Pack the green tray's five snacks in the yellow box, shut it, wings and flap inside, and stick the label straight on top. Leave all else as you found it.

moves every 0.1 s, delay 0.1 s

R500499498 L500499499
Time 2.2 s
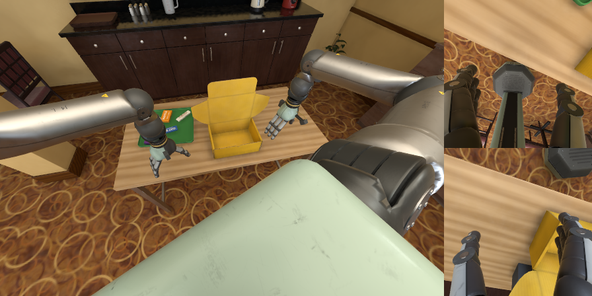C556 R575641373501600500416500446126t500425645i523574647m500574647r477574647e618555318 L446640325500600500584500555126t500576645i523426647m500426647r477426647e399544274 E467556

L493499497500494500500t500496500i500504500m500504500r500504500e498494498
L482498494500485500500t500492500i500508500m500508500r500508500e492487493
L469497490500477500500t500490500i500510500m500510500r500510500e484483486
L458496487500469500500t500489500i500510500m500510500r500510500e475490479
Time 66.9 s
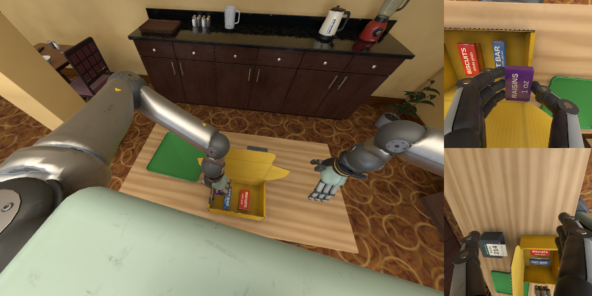C556 R594642305502599513484513402126t500425645i523574647m500574647r477574647e641553245 L497664305500600505402500520039t500529645i523472647m500473646r477474647e441563337 E516556

L558504489500498499500e559503491
L555509489500498499500e551512487
L539521492e538518486
L519533496501499499500
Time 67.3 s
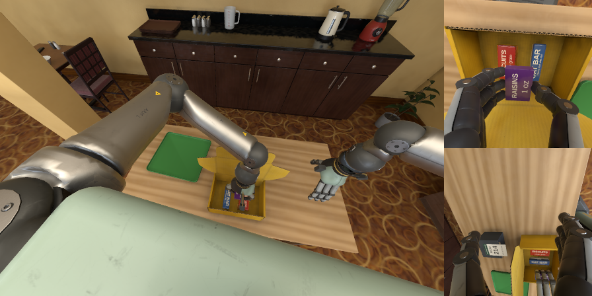C556 R594642305502599513484514402126t500425645i523574647m500574647r477574647e641553245 L523667301500600504401499517039t500529645i523472647m500473646r477474647e468564334 E516556

L506537499
L500534500e498528493
L498525500
L498516499
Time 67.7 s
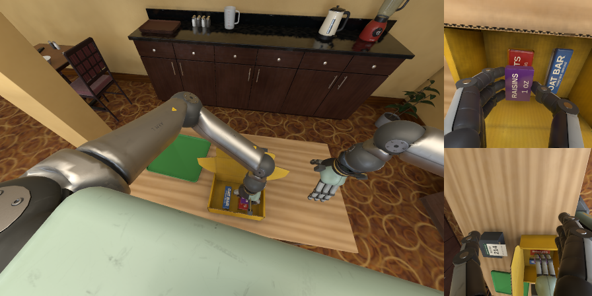C556 R594642306502599513484514402126t500425645i523574647m500574647r477574647e641553245 L529682300500600505401499516039t500529645i523472647m500473646r477474647e473575329 E516556

L499507499
hold
hold
L499499500
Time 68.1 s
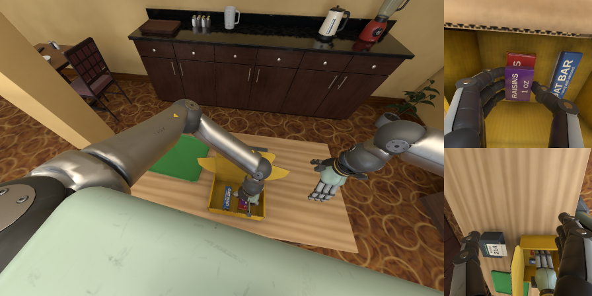C556 R594642305502599513484514402126t500425645i523574647m500574647r477574647e641553245 L528687300501600505401500516039t500529645i523472647m500473646r477474647e473578328 E516556

Rt500501500i500499500m500499500r500499500 Lt500485496i500509498m500508498r500509498
Rt500505500i500495500m500495500r500495500 Lt500495499i500503499m500503499r500503499
Rt500508500i500492500m500492500r500492500 L499498499t500501500i500499500m500499500r500499500
Rt500510500i500490500m500490500r500490500 L499497499
Rt500510500i500490500m500490500r500490500 Li500499500m500499500r500499500
Rt500508500i500489500m500489500r500489500 L499498499t500501500i500499500m500499500r500499500
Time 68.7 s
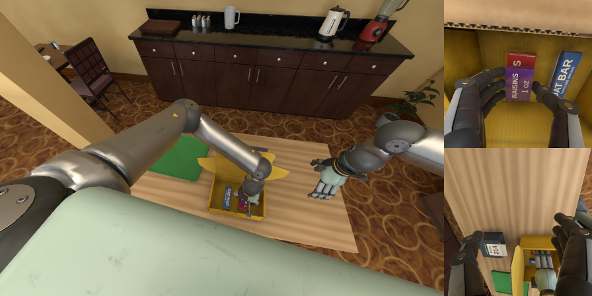C556 R594642305502599513484514402115t500432645i523565647m500565647r477565647e641553245 L529686300501600505401500516042t500531645i523471647m500472647r477472647e473578328 E516556

Rt500507499i500489499m500489499r500489499 L499496499t500503500i500497500m500497500r500497500
Rt500506499i500489499m500489499r500489499 L499485499t500505500i500495500m500495500r500494500
Rt500506500i500490500m500490500r500490500 L497472500i500496500r500495500
Rt500507499i500489500m500489500r500489500 L493460500500501500500t500502500
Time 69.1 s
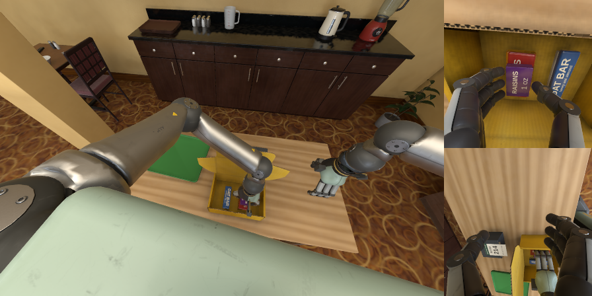C556 R594642305502599513484514402093t500441645i523552646m500552646r477552646e641553245 L529683300501600505401500516047t500533645i523469647m500469647r477470647e473577329 E516556

Rt500508499i500489500m500489500r500489500 L487454502500505501500e495461511
Rt500510500i500488500m500488500r500488500 L472461504500516502500e488452513
Rt500510500i500488500m500488500r500488500 L458473506500527503500e476460512
Rt500510500i500488500m500488500r500488500 L453475509500533502500
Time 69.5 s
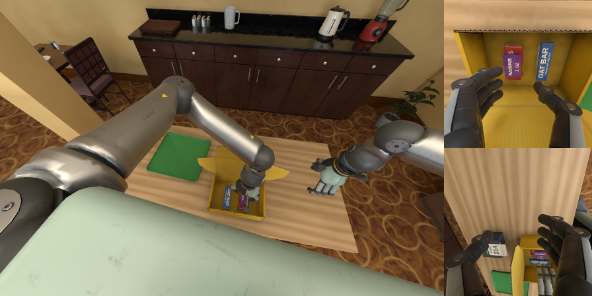C556 R594642306502599513484514402073t500449645i523540646m500540646r477540646e641553245 L523666301500600506404499527051t500535645i523466647m500467647r477467647e469561334 E516556

Rt500510500i500488500m500488500r500488500 L452472511500535500500
Rt500510500i500494500m500494500r500494500 L452468511500533499500
R497498500t500511500i500495500m500495500r500495500 L452464512500531499500e432473501
R488495502499500501500t500511500i500496500m500496500r500496500e497491512 L454461512500529498500
